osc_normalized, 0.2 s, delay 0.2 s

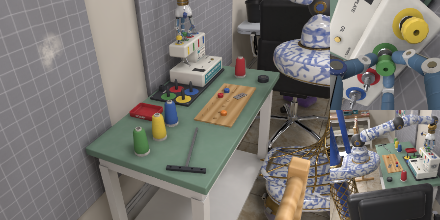R 699 43 995, 0 1 -100, 100 7 0, 25, tips 0 -20 146, 20 8 146, -14 15 146. Base. Camera -97 1457 1470, 49 -71 -50, -85 -52 -10

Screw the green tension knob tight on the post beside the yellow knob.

[-0.053, 0.036, 0.165, 0.001, -0.001, 0.202, 0.47, 0.000, -0.017, 0.000, 0.014, 0.014, 0.000, -0.041, -0.004, 0.001, 0.000, 0.000, 0.000]
